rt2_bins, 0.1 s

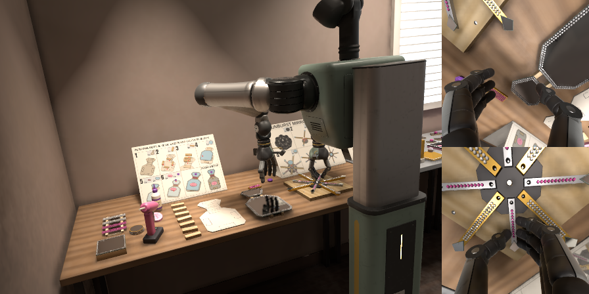R 430 -141 34, -2 2 -100, 70 71 0, 6, tips 0 -16 145, 23 9 147, 0 8 146, -23 8 146. L 431 149 89, 0 0 -100, -68 73 0, 71, tips 0 45 145, 23 -44 147, 0 -44 146, -23 -43 147. Base. Camera -828 753 605, 92 -29 -25, -32 -94 -10

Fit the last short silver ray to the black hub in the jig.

0 128 128 128 128 128 128 242 128 128 128 128 129 128 128 128 128 128 128 128 128 128 128 128 128 128 111 128 128 128 128 128 128 128 128 128 128 128 128 128 128 128
